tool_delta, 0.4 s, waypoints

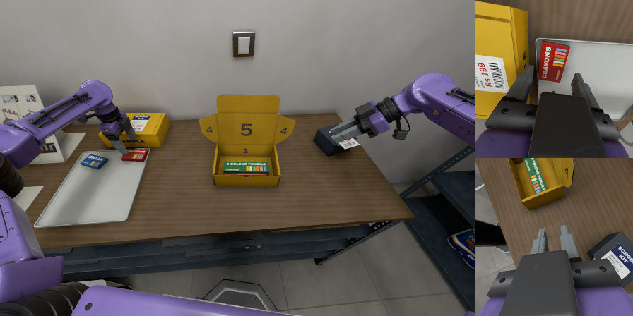R 319 379 424, -64 75 13, 21 0 98, 26. L -435 495 503, 1 100 0, -5 0 -100, 71. Base. Head 7 49. Camera 579, 0 76 65, 100 0 0

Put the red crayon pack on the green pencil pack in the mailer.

R500500500 L495497500500499500500 B500500500
